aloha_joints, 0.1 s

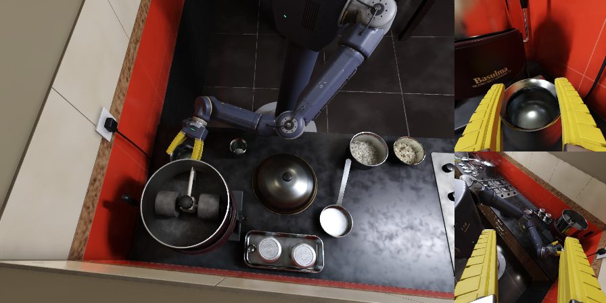R joints 12 115 30 127 -29 60 -61, 320 -211 649, 24 84 -49, 97 -18 17, 110. L joints 61 2 -85 75 18 -105 -54, 780 -40 145, 94 24 -24, 25 -97 0, 86. Camera 892 401 1157, -24 -29 -93, -66 75 -7
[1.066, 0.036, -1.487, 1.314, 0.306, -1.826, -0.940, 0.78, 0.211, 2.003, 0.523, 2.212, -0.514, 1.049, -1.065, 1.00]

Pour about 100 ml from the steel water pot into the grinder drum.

[1.067, 0.037, -1.485, 1.316, 0.308, -1.827, -0.942, 0.70, 0.212, 2.003, 0.522, 2.213, -0.515, 1.049, -1.065, 1.00]
